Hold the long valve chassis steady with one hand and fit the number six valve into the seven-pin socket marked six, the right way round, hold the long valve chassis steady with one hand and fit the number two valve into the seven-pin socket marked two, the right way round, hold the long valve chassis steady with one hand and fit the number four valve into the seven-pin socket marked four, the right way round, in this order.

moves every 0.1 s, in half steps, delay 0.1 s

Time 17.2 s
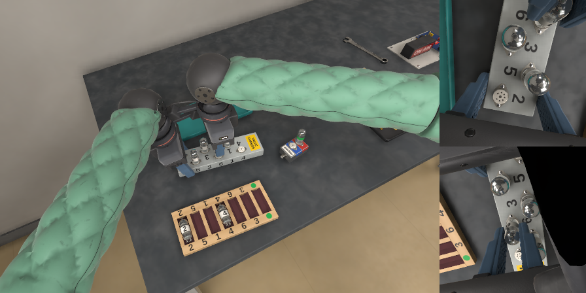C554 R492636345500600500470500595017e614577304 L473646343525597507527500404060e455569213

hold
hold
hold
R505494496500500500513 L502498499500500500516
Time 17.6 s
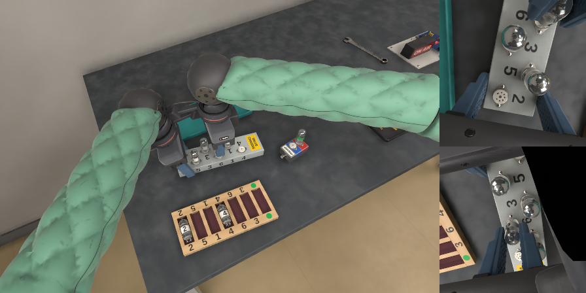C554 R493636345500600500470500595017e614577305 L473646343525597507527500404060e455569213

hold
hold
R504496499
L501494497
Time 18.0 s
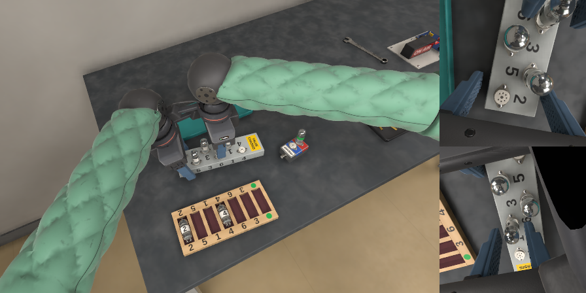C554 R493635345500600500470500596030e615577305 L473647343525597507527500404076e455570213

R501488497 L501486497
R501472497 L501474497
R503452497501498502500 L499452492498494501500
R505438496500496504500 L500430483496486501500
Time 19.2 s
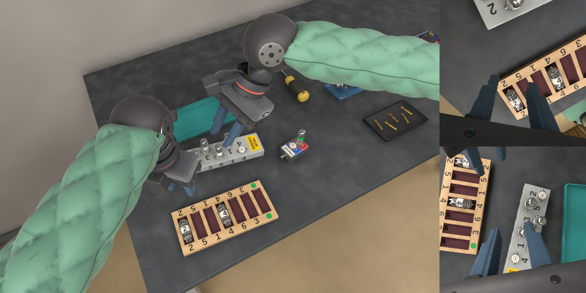C554 R495615338460590484434484574030e640581320 L474629316510599504593492465036e449558189

R511472474508460557500 L510498416491418510500
R513474478509464555500 L507512435494434507500
R510480481508472546500e528578495 L507520457495456504500
R507486486506482532500 L505522479497478503500e500506506
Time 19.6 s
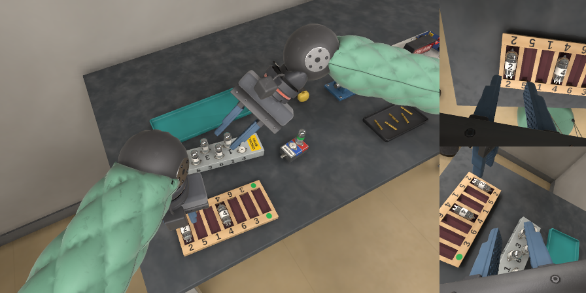C554 R497609332433569472429451550030e655600324 L476629299501600501596499527030e446560175

R505490491505492517500 L502514493e501500514
R505494496501496508500
L503498497
hold
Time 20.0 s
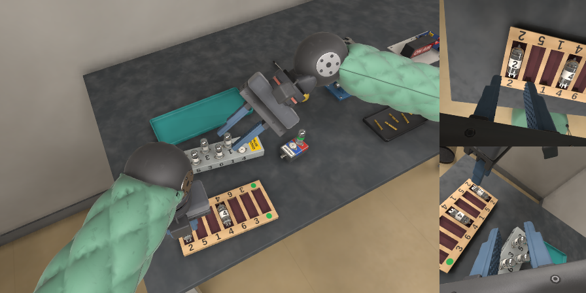C554 R498607331426558468433438542030e659606324 L476633296500600500593500536030e446561174

R501496497
hold
hold
R501496497
hold
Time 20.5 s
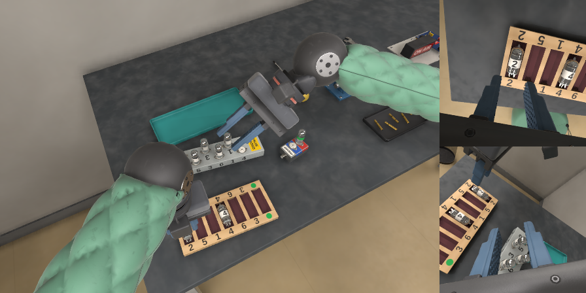C554 R498607331426558467433438542030e659607324 L476633296500600500593500536030e446561174

hold
hold
L504506499500500500495
L502520499
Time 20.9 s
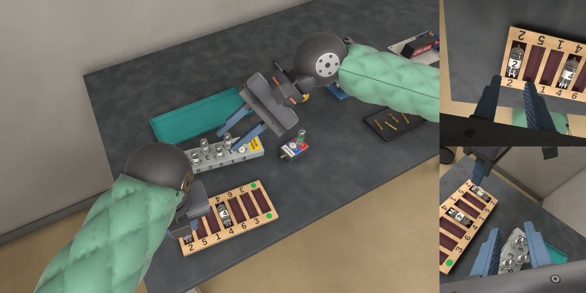C554 R497607331426558467433438542030e659607324 L476633296500600500593500536030e446561174

L502534499
L502542499
L502538499
L502528499500498500500
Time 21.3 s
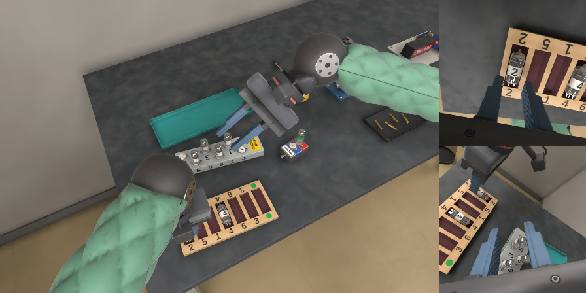C554 R497607331426558467433438542030e659607324 L476641296500600500593500536025e446563175

L504516499
L504506499
Le502498516
L501496497500500500488
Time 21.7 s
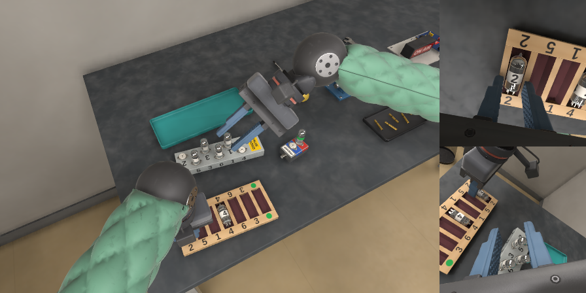C554 R497607331426558467433438542030e659607324 L476645296500600500593500537025e446564175

L501498497
hold
hold
hold
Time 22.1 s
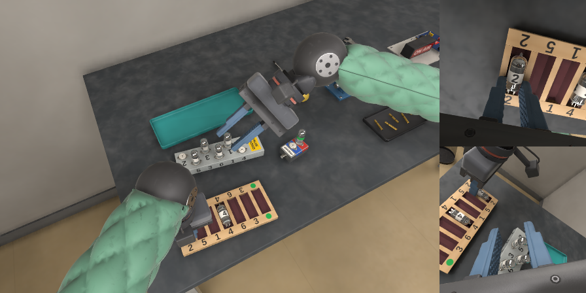C554 R497607331426558467433438542030e659607324 L476645296500600500593500537018e446564175

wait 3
L504492499
L504482500499502498500
L504464505500512496500
L504452511501526491500
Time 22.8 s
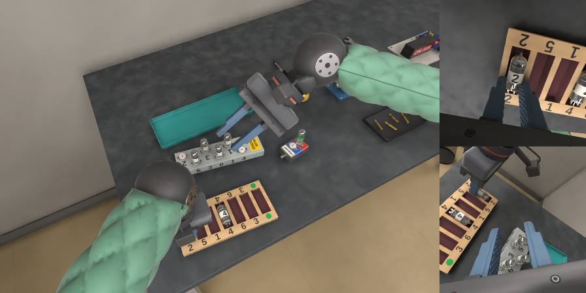C554 R497607331426558467433438542030e659607324 L476644296500600500593500537018e446563175

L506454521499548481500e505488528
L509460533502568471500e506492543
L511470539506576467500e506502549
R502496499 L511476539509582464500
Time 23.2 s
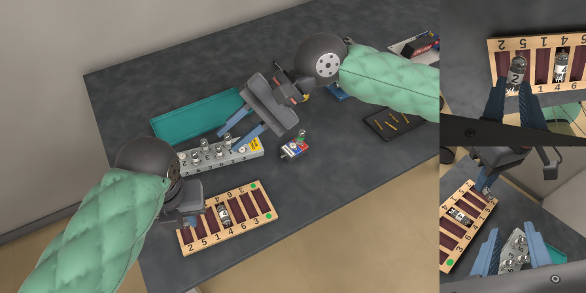C554 R498607331426558467433438542030e659607324 L477635301514599498599486502018e447562179

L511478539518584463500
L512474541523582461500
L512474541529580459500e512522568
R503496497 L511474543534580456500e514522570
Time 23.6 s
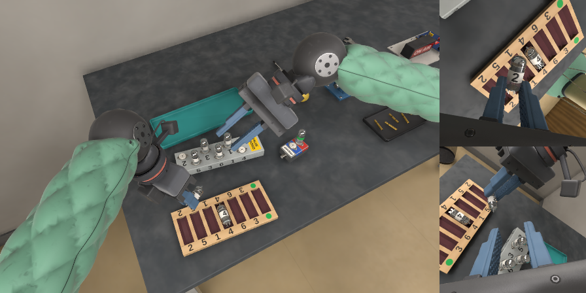C554 R497607331426558467433438542030e659607324 L479630310539592492573464442018e448565188

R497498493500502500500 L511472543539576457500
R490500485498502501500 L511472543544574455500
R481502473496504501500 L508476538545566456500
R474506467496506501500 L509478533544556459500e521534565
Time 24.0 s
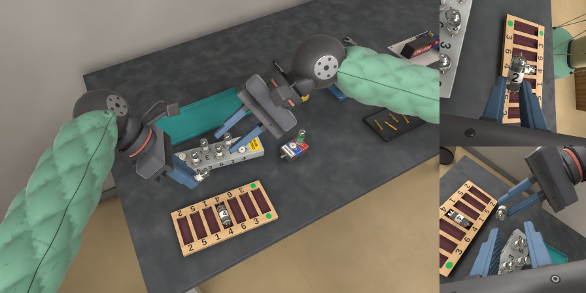C554 R496608329425558468434438543030e658607323 L481625320562577486514472405018e451570200

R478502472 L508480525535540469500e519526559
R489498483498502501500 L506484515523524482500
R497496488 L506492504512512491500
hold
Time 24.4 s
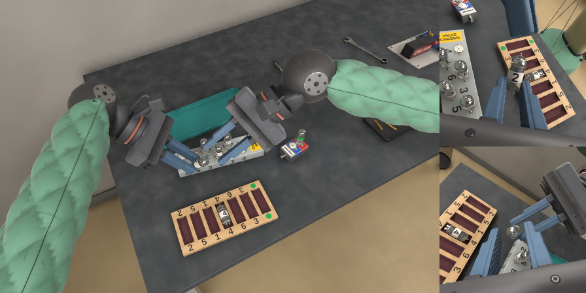C554 R491609324424557469435439546030e655608322 L482621326574565483479498402018e453575208

L502496499
hold
R502498499
R498506501502502506500
R494514500504502511500
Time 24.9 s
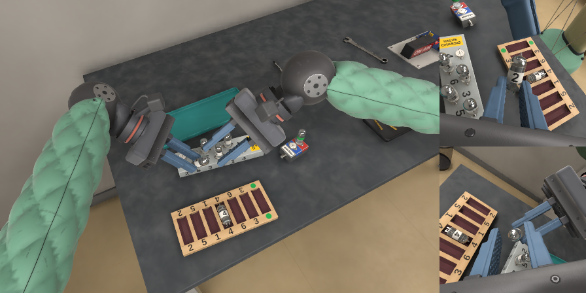C554 R491609323424557469435439546030e654608322 L482621326575564483478500403018e453576209

R484524502503500512500
R475532503503500512500
R478526504
R486516503501500502480
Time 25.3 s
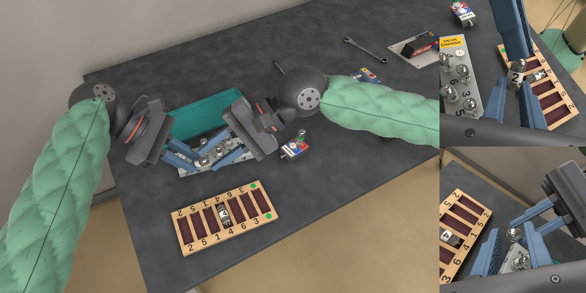C554 R488614324420552470440434545030e653615319 L482621326575564483478500403018e453576209

R496502500
R499498498
R502498499
R502498499
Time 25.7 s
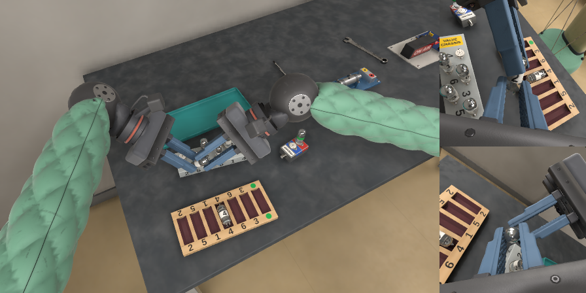C554 R485617325419550470441433545017e651617318 L482621326575564483478500403018e453576209

R502498499500502500492
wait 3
L504494499500500500512
hold
hold
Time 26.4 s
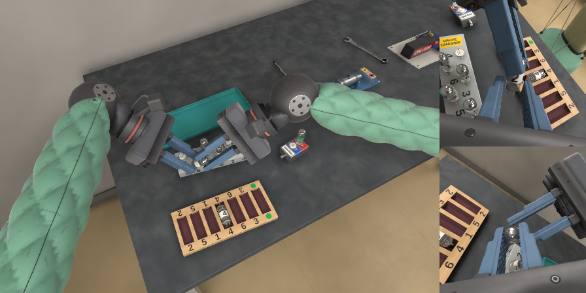C554 R485618325419550471442433545017e651617318 L482621326575564483477500403030e453575209

hold
L499494498
L490490502501498502500
R501496504496504495500 L478492511500490506540
R498496512488516485500 L463502525500476515540
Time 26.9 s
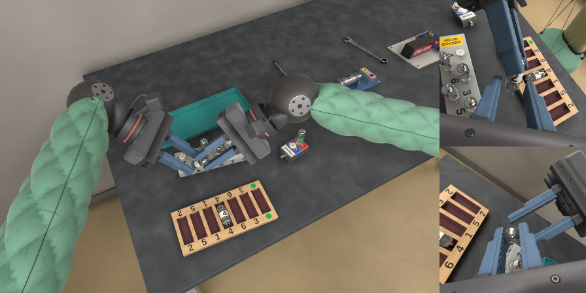C554 R484618325419551471442433545017e651617318 L481621327575564483477500403030e453575209

R494496524478530472500e469448504 L453520540499460524540
R490496534467546459500e456424502 L450542548498446529540e502496506
R487494544462558453500e442416495 L458556547500446528523e501502504
R489494549462566453500e433416488 L471558535502458521500e503512507
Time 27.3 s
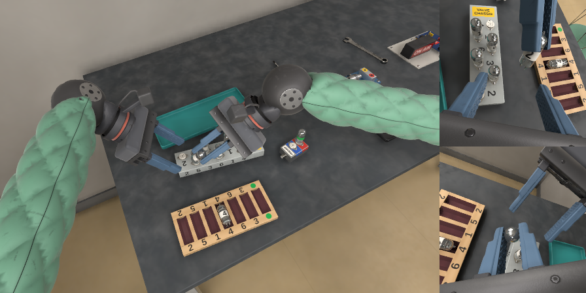C554 R483618330424562478443454568017e647606320 L471626335566575502506498400071e453573208

R491494549465570456500 L487548522501474513500
R492494546469570460500 L499530509500488506500
R494496535477560468500 L504514500
R496494523487542479500
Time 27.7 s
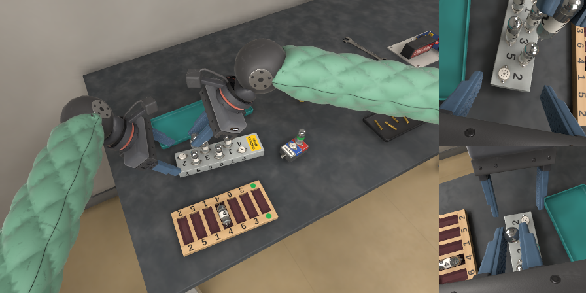C554 R480618341442581493478492597017e636588318 L467637341556582515527499404076e453575206

R501494513493524488500
hold
R504496500500502500500
L504496499
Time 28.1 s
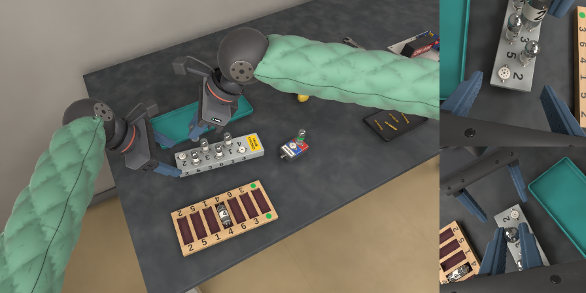C554 R479618345450587499498500600017e630583315 L467637341555582516527500404076e452575206

R501496497
hold
R501496497
R490496497
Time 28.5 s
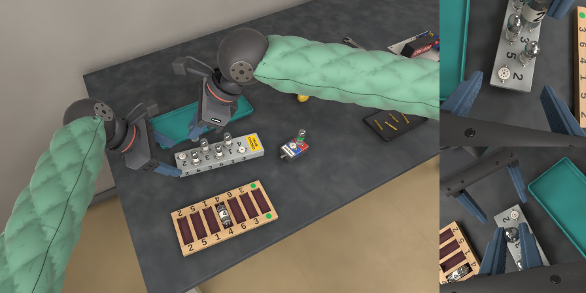C554 R479618345450587499499500600017e630583315 L467637341555582516527500404076e452575206

R477496496 L504498499
R462500496 L504504499
R456508498e424498448 L506512500
R468524495 L512522502501498502500
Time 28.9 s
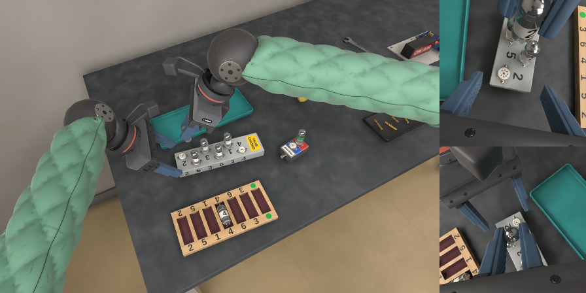C554 R475618345450587499498500600017e623583311 L467638341555582516527500404076e452575206

R488534498 L517530504
R502532499 L516524502
R504518499 L509514501
R503506497 L504504499
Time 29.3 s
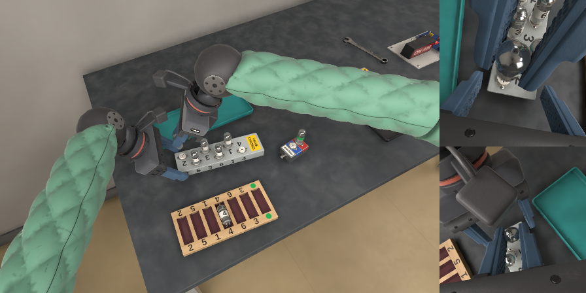C554 R469624345450587499499500600017e618585308 L469644341555582516528500404076e453578207

hold
R503496497 L501494497500500500478
L504496499
L504498500
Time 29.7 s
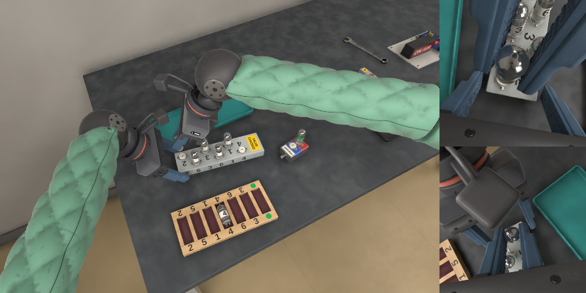C554 R469626345450587499498500600017e618586307 L470645341555582516528500404075e453578207

R504496499
hold
L504498499500500500494
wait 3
L504498500
hold
R504494499
hold
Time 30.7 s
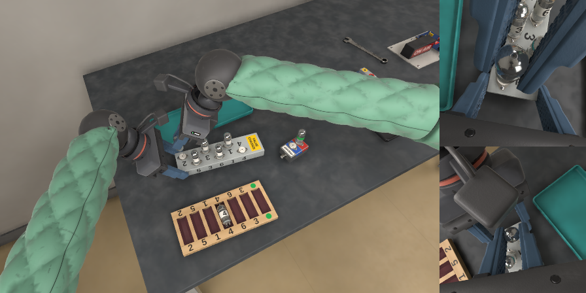C554 R469626345450587499498500600017e618586307 L470645341555582516528500404060e453578207

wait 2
R504502499
R506510498500502500500
R506518498500506500500
R504522499502506499500
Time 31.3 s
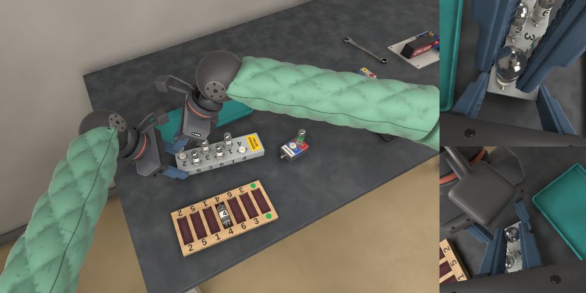C554 R469628345450587499499500600017e619587307 L470645342555582516528500404060e453578207

R504520499
R504512499501502502500
R504508499501500502500
R504506499500498500500
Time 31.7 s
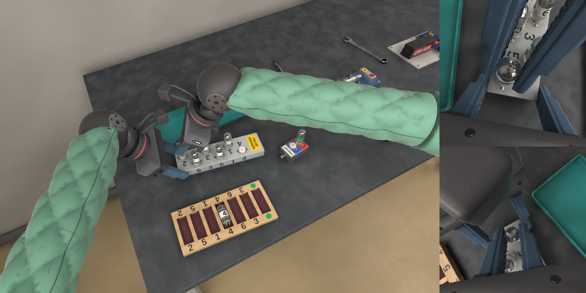C554 R469633345450587502502499600017e619589308 L470645342555582516528500404060e453578207

R503504497500492500500
R503504497499490498500
R503504497499490498500
R503502497500492500500
